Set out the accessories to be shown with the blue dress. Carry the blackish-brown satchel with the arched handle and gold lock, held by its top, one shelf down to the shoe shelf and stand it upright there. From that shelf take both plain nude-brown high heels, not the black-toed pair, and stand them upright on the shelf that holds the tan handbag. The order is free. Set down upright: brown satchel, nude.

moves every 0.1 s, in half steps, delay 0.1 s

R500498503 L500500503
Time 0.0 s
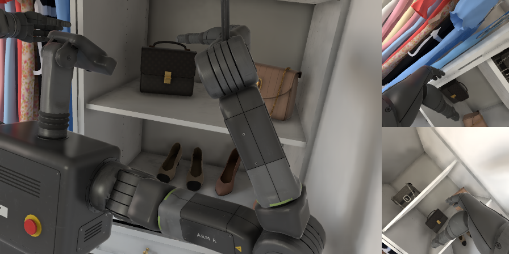C520 R509512417447504585583484553096t515488623i521606624m504606625r487607622l472604602e548585357 L413521487586504550550490414096t515512623i521394624m504394625r487393622l472396602e314549440

R501498504500496503500t500506501i500494501m500494500r500494500l500496502 L495500494
R501500504502488506500t500511501i500489501m500488500r500488500l500491504 L488502477
R502500506504480512500t500511501i500488501m500488500r500488500 L484502467500502500500
R502500506505474516500t500512500i500488500m500488500r500488500 L484502465502502499500
R503502508506470518500t500511500i500489500m500489500r500489500l501495503 L488500477
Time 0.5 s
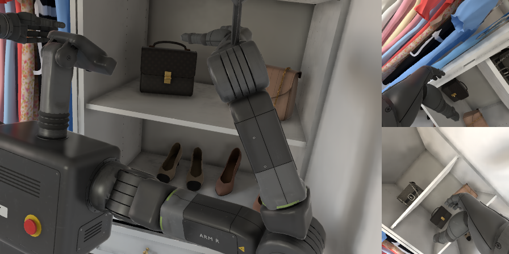C520 R509512417438499579578488561080t515499624i521594626m504595625r488595622l472596606e551587359 L410521482587503550550491414096t515512623i521394624m504394625r487393622l472396602e312551439

R503502508507468520500t500513501i500494501m500497500r500494500l501494503 L494500492
R504502509505468521500t500502500i500499500m500499500r500499500l501492503
R504500509504468522500t500502500i500499500m500499500r500498500
R502500509503466520500t501518498i500490499m500493499
R502500509503466520500t500501500i500500499m500498500
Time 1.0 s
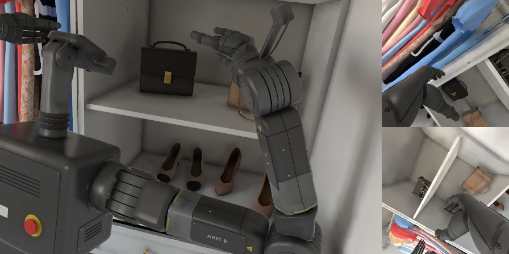C520 R510512418420482557559497581062t515509625i521585626m504588625r488587622l473587610e557596371 L409521479587503549549491414096t515512623i521394624m504394625r487393622l472396602e311553438

R502502509503468520500t500507500i500496500m500496500
R502502509501468522500t499490500i500504500m500501500
R500502510501466522500
R500500510501466522500m500501500
R501500512498468521500t500497500
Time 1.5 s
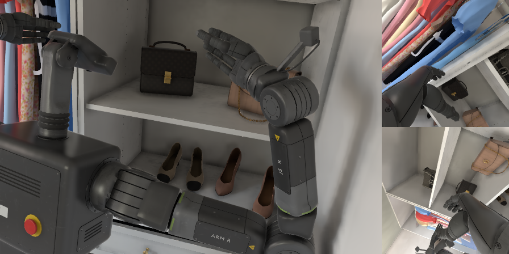C520 R510512418412464530531505595058t515511624i521584625m504585625r488585622l473587610e560605382 L409521479587503549549491414096t515512623i521394624m504394625r487393622l472396602e311553438

R501502512498468521500
R500502510498468521500
R498500511498468521500
R498500511495466521500
R498502511495466521500
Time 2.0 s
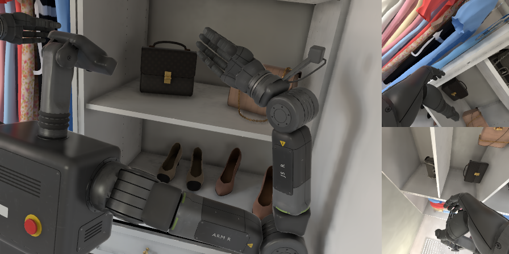C520 R510512419415447504499509600060t515509624i521584625m504585625r488585622l473587610e560612393 L409521479587503549549491414096t515512623i521394624m504394625r487393622l472396602e311553438

R499502513495468521500 L500500503
R499500513493468520500
R500500510493468520500
R500500510493468520500
R498500511491466519500
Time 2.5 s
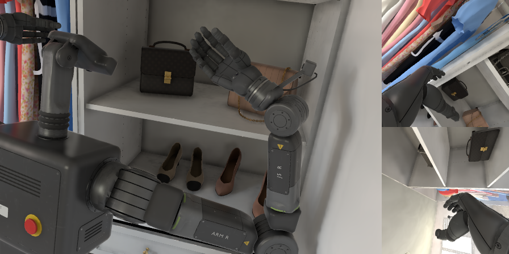C520 R511512420429431484467511594060t515509624i521584625m504585625r488585622l473587610e559619403 L409521479587503549549491414096t515512623i521394624m504394625r487393622l472396602e311553437

R499500513491466519500
R499500513491468519500
R499500513489468518500
R501500512489468518500
R502500513489468518500
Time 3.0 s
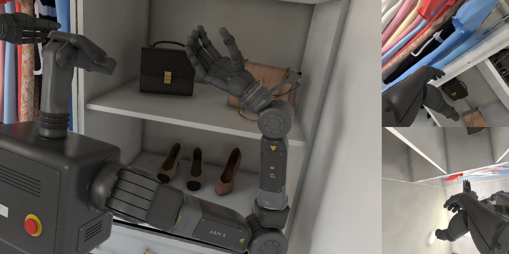C520 R512511422450418472439511578060t515509624i521584625m504585625r488585622l473587610e557625411 L409521479587503549549491414096t515512623i521394624m504394625r487393622l472396602e311553437

R501500514489468518500
R501500514486468518500
R501500512486468518500
R502500513486468518500
R503498515486468515500
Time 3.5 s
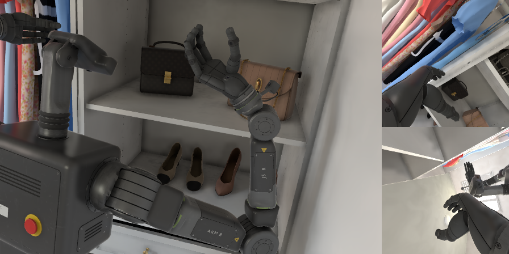C520 R513511425474408471417506555060t515509624i521584625m504585625r488585622l473587610e553630417 L409521479587503549549491414096t515512623i521394624m504394625r487393622l472396602e311553437

R503498515486468515500
R505498516485468516500
R505500516483468517500
R506498518483468517500
R506498518485468516500
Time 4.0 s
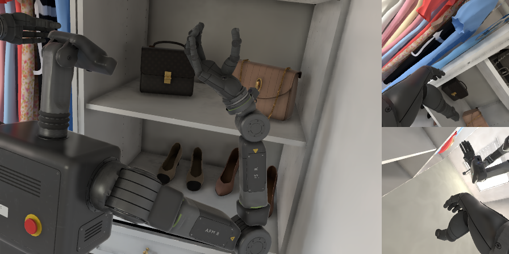C520 R515511429496402480404498528060t515509624i521584625m504585625r488585622l473587610e550634422 L409521479587503549549491414096t515512623i521394624m504394625r487393622l472396602e311553437

R507498517485468516500
R509498518483468515500
R510496520483468515500
R508496521482468516500
R509496523482470516500
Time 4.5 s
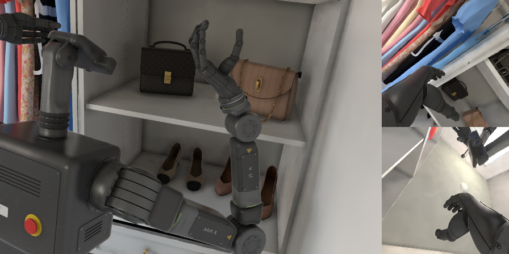C520 R518510434514401496401486499060t515509624i521584625m504585625r488585622l473587610e548637425 L409521479587503549549491414096t515512623i521394624m504394625r487393622l472396602e311553437

R509498523482470516500
R511498525485468516500
R512496526485468516500
R512496526483470515500
R512496526482470516500
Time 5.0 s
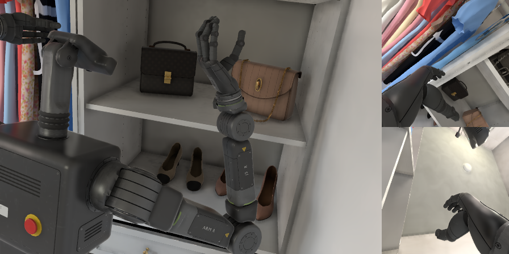C520 R521510441527405518408469474060t515509624i521584625m504585625r488585622l473587610e546638428 L409521479587503549549491414096t515512623i521394624m504394625r487393622l472396602e311553437

R510496527482468516500
R511496529483468515500
R512498531485470516500
R511498532483468517500
R509498533483468517500
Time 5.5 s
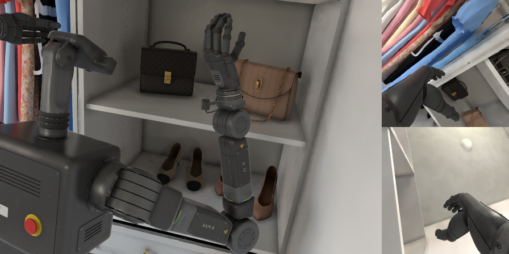C520 R524509449532414541424451456060t515509624i521584625m504585625r488585622l473587610e545637432 L409521479587503549549491414096t515512623i521394624m504394625r487393622l472396602e311553437

R509496533485468516500
R509498536485468516500
R508498538483468517500
R506498538483470517500
R506498538485470516500
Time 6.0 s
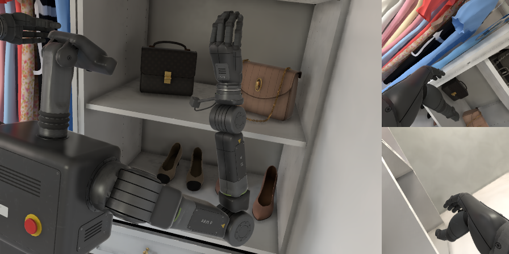C520 R526509458528427562449434446060t515509624i521584625m504585625r488585622l473587610e542636437 L409521479587503549549491414096t515512623i521394624m504394625r487393622l472396602e311553437

R504500542485468516500
R502502543485468516500
R499502546482468516500
R497502547482470516500
R495502548482470516500
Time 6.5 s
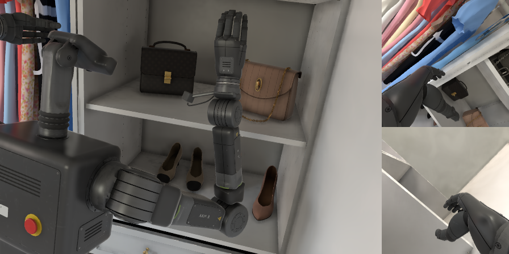C520 R526510470517441579476420446060t515509624i521584625m504585625r488585622l473587610e539634444 L409521479587503549549491414096t515512623i521394624m504394625r487393622l472396602e311553437

R493504552480470517500
R490504554479470515500
R485504558477470512500
R483506562474472509500
R480506564475474506500
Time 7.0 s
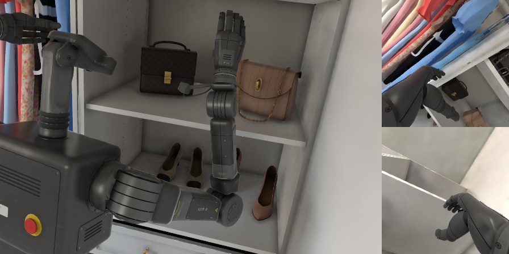C520 R523512485500459591501409459060t515509624i521584625m504585625r488585622l473587610e536631450 L409521480587503549549491414096t515512623i521394624m504394625r487393622l472396602e311553437

R478508571472474503500
R474508573469474498500e516466501
R472508577468476494500e522458496
R468506578470480490500
R468508581469482485500
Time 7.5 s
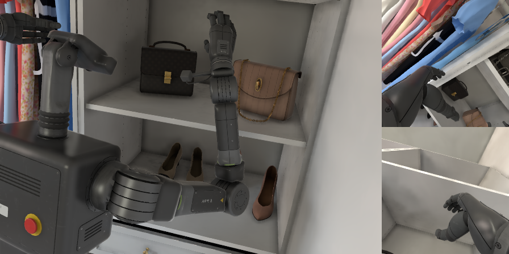C520 R515515505478486596506401487060t515509624i521584625m504585625r488585622l473587610e540623451 L409521479587503549549491414096t515512623i521394624m504394625r487393622l472396602e311553437

R468506581470484482500
R468504578469488481500
R467504576469490481500
R467504574467492482500
R470502574465492483500
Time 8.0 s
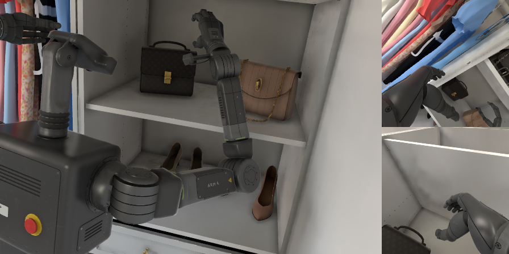C520 R505519526466518592491402516060t515509624i521584625m504585625r488585622l473587610e544606451 L409521480587503549549491414096t515512623i521394624m504394625r487393622l472396602e311553437

R477500554473494487500
R489498523
R498498504497502500500
hold
hold
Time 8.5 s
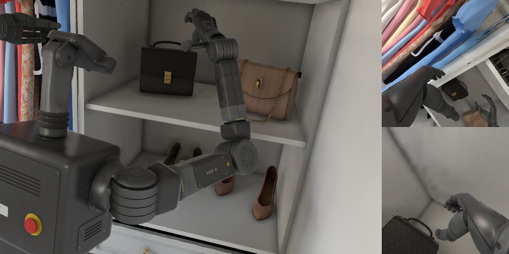C520 R501520535465535587483406531060t515509624i521584625m504585625r488585622l473587610e542594455 L409521480587503549549491414096t515512623i521394624m504394625r487393622l472396602e311553437

hold
hold
R490500527486498498500
R479502555469498495500
R471502568460498497500
R471504568458500501500
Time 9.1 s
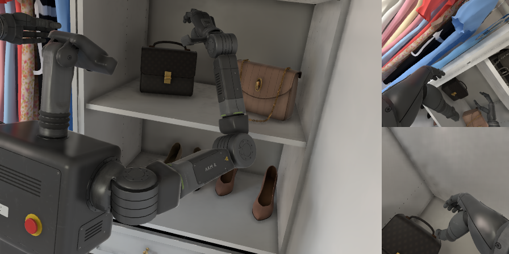C520 R499520540465544583482410540060t515509624i521584625m504585625r488585622l473587610e539589458 L409521479587503549549491414096t515512623i521394624m504394625r487393622l472396602e311553437

R475504563462504506500
R477504559464506509500
R479504555467508512500
R481506551469508515500
R484510542475508513500
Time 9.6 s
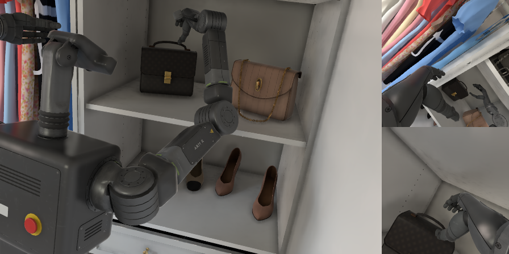C520 R492523557463568563488429569060t515509624i521584625m504585625r488585622l473587610e524570465 L409521480587503549549491414096t515512623i521394624m504394625r487393622l472396602e311553437

R488510531485506511500
R495506516494504505500
hold
hold
hold
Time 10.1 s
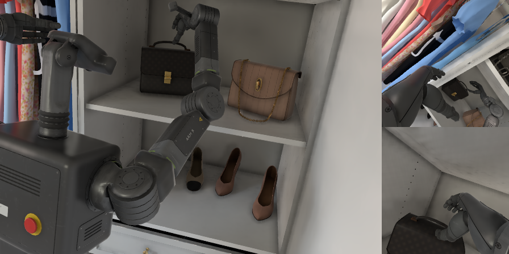C520 R489525564461573555496438579060t515509624i521584625m504585625r488585622l473587610e515564468 L409521480587503549549491414096t515512623i521394624m504394625r487393622l472396602e311553437

hold
R503496498
R506496498
hold
hold
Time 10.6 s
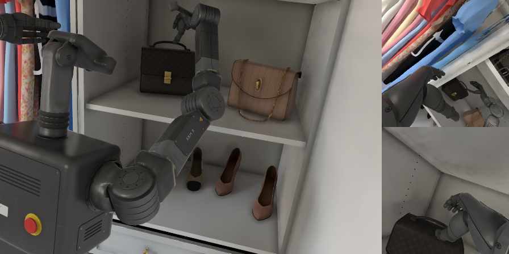C520 R489525564461573556496438578060t515509624i521584625m504585625r488585622l473587610e516564467 L409521480587503549549491414096t515512623i521394624m504394625r487393622l472396602e311553437

hold
R494510505t500505500i500495500m500495500r500495500l500496500
R485522513
R483528517500500503500t500505500i500495500m500495500r500495500
R485526516t500504500i500495500m500495500r500495500l499497499
R488522514t500504500i500495500m500495500r500495500
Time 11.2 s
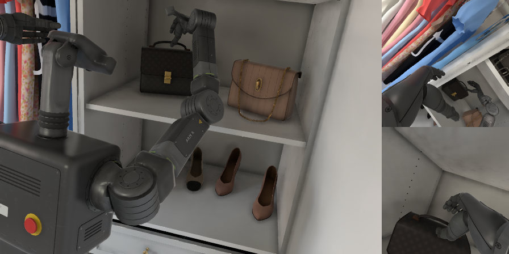C520 R486529566460573556496438578051t515514624i521579625m504580625r488580622l473583610e515567469 L409521480587503549549491414096t515512623i521394624m504394625r487393622l472396602e311553437

R490516510t500504500i500495500m500495500r500495500l500496500
R495508504t500504500i500495500m500495500r500495500l500494500
R500504500500502500500t500504500i500495500m500495500r500495500l500494500
R501502502t500504500i500495500m500495500r500495500l500495500
Rt500504500i500495500m500495500r500495500l500495500
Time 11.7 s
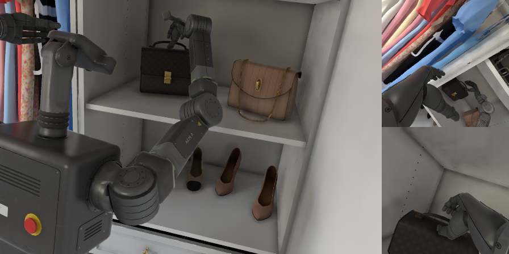C520 R484533568461573556497438579036t515521624i521571625m504572625r488572622l472575609e515570470 L409521480587503549549491414096t515512623i521394624m504394625r487393622l472396602e311553437

Rt500504500i500495500m500495500r500495500l500495500
Rt500504500i500495500m500495500r500495500l500495500
Rt500504500i500495500m500495500r500495500l500495500
Rt500504500i500495500m500495500r500495500l500495500
Rt500505500i500495500m500495500r500495500l500495500
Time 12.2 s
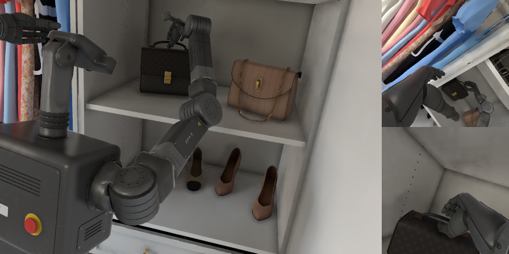C520 R484533569461573556497438579023t515526624i521564625m504564625r488564622l472568609e515570470 L409521480587503549549491414096t515512623i521394624m504394625r487393622l472396602e311553437

Rt500505500i500495500m500495500r500495500l500495500
Rt500505500i500495500m500495500r500495500l500495500
Rt500505500i500494500m500495500r500495500l500495500
Rt500505500i500494500m500495500r500494500l500495500
Rt500505500i500494500m500495500r500494500l501495500
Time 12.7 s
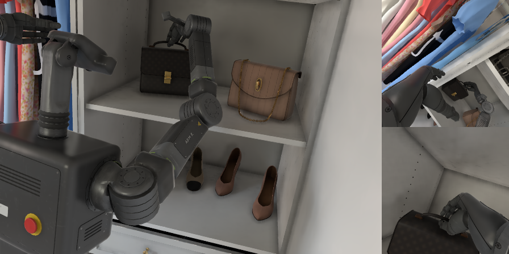C520 R484533569461573556497438579008t515533625i521556626m504556625r488557622l472560609e515570470 L409521480587503549549491414096t515512623i521394624m504394625r487393622l472396602e311553437

Rt499500500i500499500m500495500r500495500l501495500
Rt500510497i500493497m500498499r500495500l500493500
Rt503527488i499484492m500494496r500495498
Rt506542477i498477488m501491494r501494497
Rt507544474i497476487m501490494r501493497l501497499
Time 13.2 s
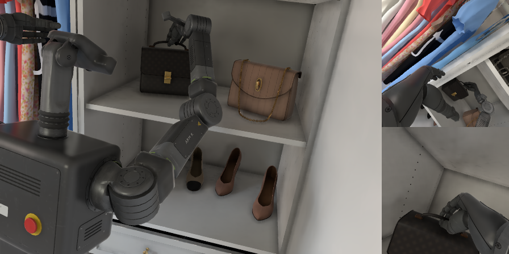C520 R484533569461573556497438579002t515535624i523553625m504553625r487550622l472552610e515570470 L409521480587503549549491414096t515512623i521394624m504394625r487393622l472396602e311553437

Rt507544474i496475487m501489494r501495498l502497499
hold
Ri497474486r501495498
Ri497473486l500498499
R502496496
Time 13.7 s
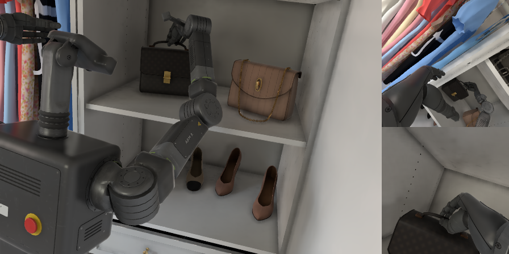C520 R484533569461573556497438578001t515537624i522553626m505552624r487549621l473551609e515570470 L409521480587503549549491414096t515512623i521394624m504394625r487393622l472396602e311553437

hold
hold
hold
R504486485500498500500t506538479i498477488m499492496
R505476466500496500500t505535483i498479490m499493497r501497499
R507468442501494502500t505532485i498481491m500494497
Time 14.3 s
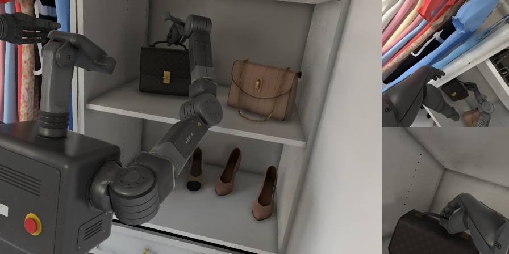C520 R484533568460573555496438579001t515536624i521553626m505552624r487548621l472550609e515570470 L409521480587503549549491414096t515512623i521394624m504394625r487393622l472396602e311553437

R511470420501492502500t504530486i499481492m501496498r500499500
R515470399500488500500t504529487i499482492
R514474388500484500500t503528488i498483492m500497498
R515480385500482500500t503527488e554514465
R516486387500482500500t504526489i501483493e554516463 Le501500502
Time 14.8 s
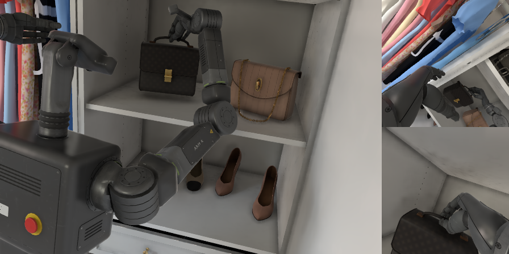C520 R487526547455573552489438578002t515536624i519554626m504552625r487547621l473549608e527573464 L409521480587503549549491414096t515512623i521394624m504394625r487393622l472396602e311553437

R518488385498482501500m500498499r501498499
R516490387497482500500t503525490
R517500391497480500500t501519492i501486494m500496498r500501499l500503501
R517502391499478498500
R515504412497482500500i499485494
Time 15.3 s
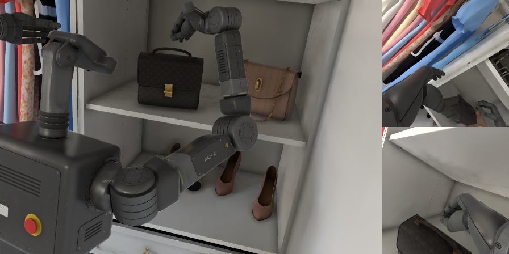C520 R490524516448572545477437575000t517544622i521552626m504549623r488545620l473550608e539577455 L409521479587503549549491414096t515512623i521394624m504394625r487393622l472396602e311553438

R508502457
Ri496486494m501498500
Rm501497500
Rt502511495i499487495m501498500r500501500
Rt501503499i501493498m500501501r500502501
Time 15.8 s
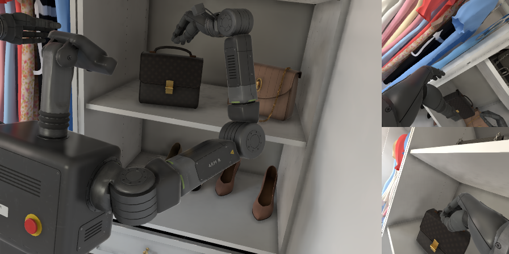C520 R492525504444573540472438573000t515545622i520553626m504548623r488548620l473552609e543579452 L409521479587503549549491414096t515512623i521394624m504394625r487393622l472396602e311553438

Rt500496501i501496499m499503501r500503501
R504496509500506500500t499492501i501502500m499508502r499507502l499505501
R505490524502512499500t499479502i502516502m499521503r499520502l497516502
R506486542504520499500t500470501i501530501m500530501r500530501l498526501
R509484556504526499500t500472500m500523500r501524500l501526499
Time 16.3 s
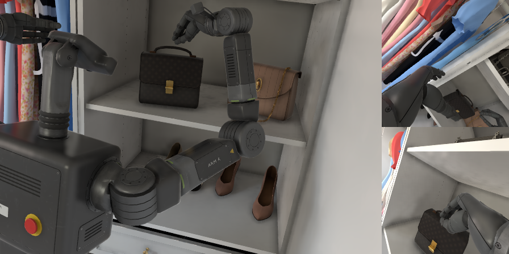C520 R493524507446573542474438574005t514536623i521556627m504557626r487556622l472558610e542578452 L409521480587503549549491414096t515512623i521394624m504394625r487393622l472396602e311553438

R509486556503530498500i500519498m500517499l502518498
R504488549502532496500t500492500m500508499r500508499l502511498
R500496537501528494500t500498500
R498502524499522496500
R496508515498516497500t500501500i499500499
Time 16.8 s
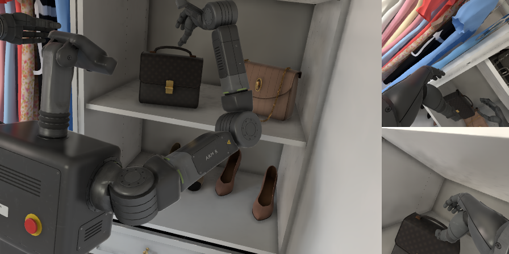C520 R494521521461573556492437577061t515508624i522585626m503584625r487583622l473586609e539572453 L409521480587503549549491414096t515512623i521394624m504394625r487393622l472396602e311553438

R495512514498510497500
R495510511
hold
hold
hold
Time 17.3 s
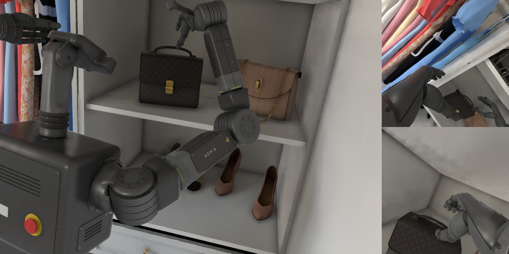C520 R493523524467575558497438579061t514509624i521585625m504584625r487585622l473587609e538572453 L409521480587503549549491414096t515512623i521394624m504394625r487393622l472396602e311553438

hold
hold
R501502502
R500502503
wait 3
R495514511t501505500i500496500m500496500r500496500l500495500
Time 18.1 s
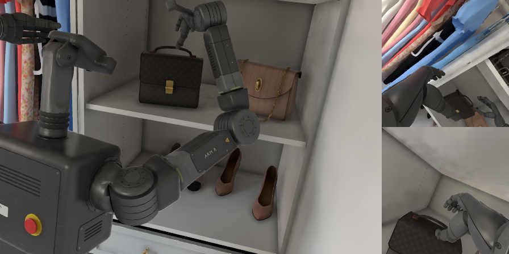C520 R493524524467575558497438578061t514509624i521585625m504584625r487585622l473587609e538572454 L409521480587503549549491414096t515512623i521394624m504394625r487393622l472396602e311553438

R488528524t501506500i500494500m500495500r500495500l500494500
R485536531498502501500r500495500l500494500
R487530527t500505500i500495500m500495500r500495500l500494500
R489526523t500504500i500495500m500495500r500495500l500494500
R492520516i500495500m500495500r500495500l500494500
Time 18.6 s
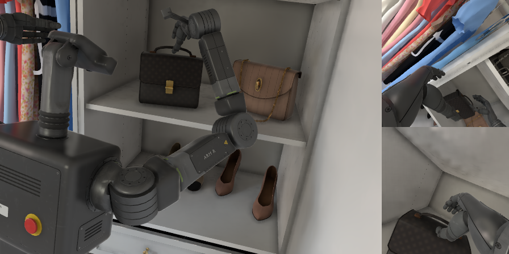C520 R490530530467575557498439579049t515515624i521579625m504579625r487579622l473580609e538576456 L409521480587503549549491414096t515512623i521394624m504394625r487393622l472396602e311553438

R496512508t500504500i500496500m500495500r500495500l500495500
R498506504t499503500i500496500m500495500r500495500l500495500
Rt499502501i500496500m500495500r500494500l500495500
R501502504t499502501i500496500m500495500r500494500l499495500
Rt500502500i500496500m500495500r500494500l499495500
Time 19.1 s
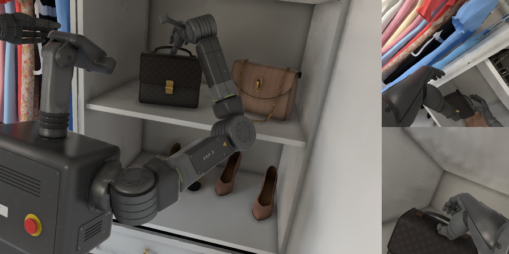C520 R489533532467575557498439579034t515523624i521572625m504571625r487571622l473571609e537578457 L409521479587503549549491414096t515512623i521394624m504394625r487393622l472396602e311553438

Rt500503500i500496500m500495500r500494500l500495500
Rt500504500i500496500m500495500r500494500l500495500
Ri500496500m500495500r500494500l500495500
Rt499504500i500496500m500495500r500494500l500495500
Rt499504500i500496500m500495500r500494500l500495500
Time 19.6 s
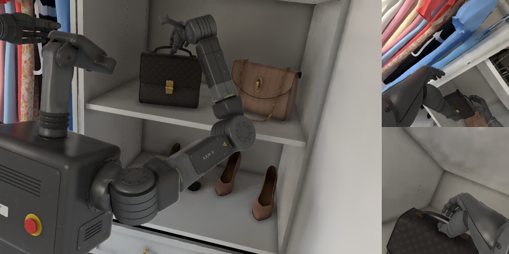C520 R489534532467575557498439579022t516527624i521566625m504563625r487562622l472563609e537579457 L409521480587503549549491414096t515512623i521394624m504394625r487393622l472396602e311553438

Rt500504500i500496500m500495500r500494500l500495500
Rt500504500i500496500m500495500r500494500l500495500
Rt500504500i500496500m500495500r500495500l500495500
Rt500504500i500496500m500495500l500496500
Rt500505500i500496500m500495500l500497500
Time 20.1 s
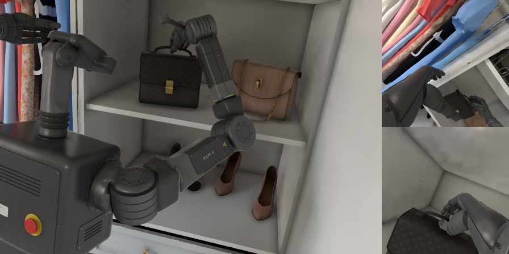C520 R489534532467575557498439579010t515533624i521560625m504556625r487553622l472556609e537579457 L409521480587503549549491414096t515512623i521394624m504394625r487393622l472396602e311553438

Rt500505500i500495500
Rt500499500i500495500
Rt500499500i500495500
Rt501511496i500496498m501497498r500497500l500497500
Rt503529488i499487494m501492496
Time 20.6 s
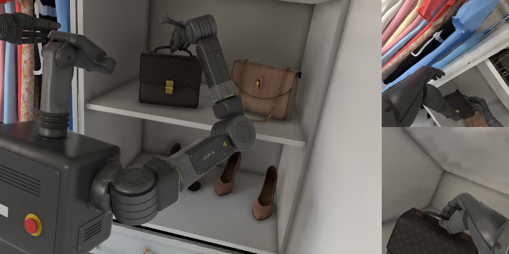C520 R489533532467575558498438579004t515534625i521555626m504551626r487551622l472553609e537579457 L409521480587503549549491414096t515512623i521394624m504394625r487393622l472396602e311553438

Rt506543477i499479489m501488494
Rt507543474i499476487m501488493l501498499
Ri499476487r500499500l501497499
Rt507540475i500475486
Rm502491495
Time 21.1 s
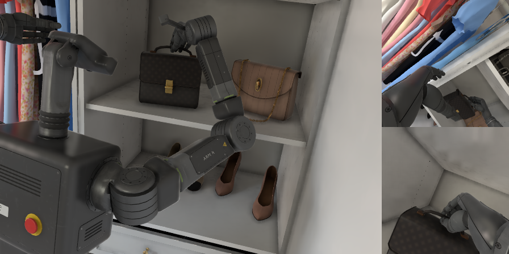C520 R489534533468575557497439579000t515541623i520554625m503547623r487548622l472550609e537579457 L409521480587503549549491414096t515512623i521394624m504394625r487393622l472396602e311553438

hold
hold
hold
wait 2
R501492494
hold
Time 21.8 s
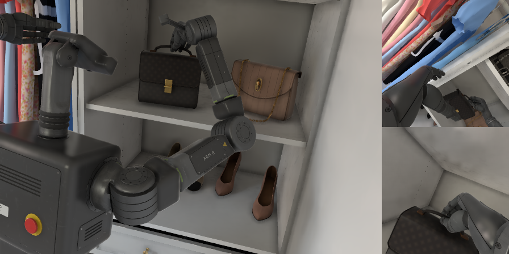C520 R489534532467575558498438579000t515541623i520554625m503547623r487548622l472549609e537579457 L409521480587503549549491414096t515512623i521394624m504394625r487393622l472396602e311553438

hold
hold
R502484489500498500500
R501472477500496500500t504534482i499480491m502493497
R502464456500490500500t503528486i500483492m502495498l500498500
